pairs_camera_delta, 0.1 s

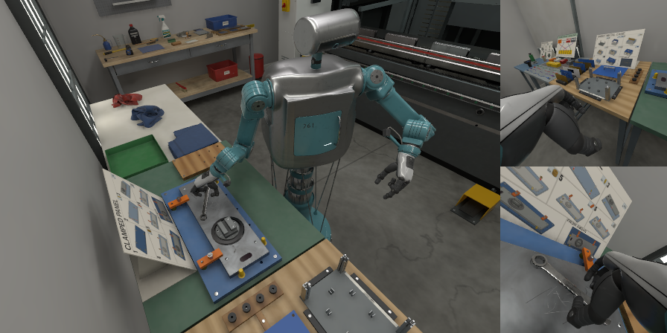R -187 128 1076, 1 76 65, -100 0 2, 22, tips 17 20 106, 17 70 108, 6 44 74. L 459 76 876, -44 68 58, -1 -65 76, 37, tips 15 -11 124, 15 -82 126, 6 -44 74. Base. Camera 828, -7 -76 -65

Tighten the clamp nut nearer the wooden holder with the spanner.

R: position x=+3 y=-2 z=-5 rotation rx=-0.1 ry=-1.3 rz=-0.9 grip=-4 thumb thumb_x=+0 thumb_y=+3 thumb_z=+0 index index_x=-1 index_y=-2 index_z=+0 middle middle_x=+0 middle_y=+0 middle_z=-1 | L: position x=+0 y=+0 z=+0 grip=+1 thumb thumb_x=+0 thumb_y=+0 thumb_z=+0 index index_x=+1 index_y=+1 index_z=+0 middle middle_x=+0 middle_y=+0 middle_z=+0 | base forward=+0 left=+0 turn_left=+0.0
